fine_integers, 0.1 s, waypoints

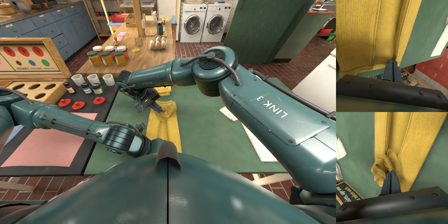R 473 43 37, 9 -52 -85, -38 77 -51, 2. L 243 -3 22, 1 -61 -79, 1 -79 61, 1. Base. Head 0 50. Camera 106 0 456, 64 0 -77, 0 -100 0
47299,4330,3740,6199,-29426,8509,157,24301,-278,2211,24882,219,78,142,0,0,0,-9,8721

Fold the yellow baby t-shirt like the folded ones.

47300,4535,3851,6198,-29426,8503,1557,24295,-68,2410,24878,219,75,1642,42,14,-3,55,8643
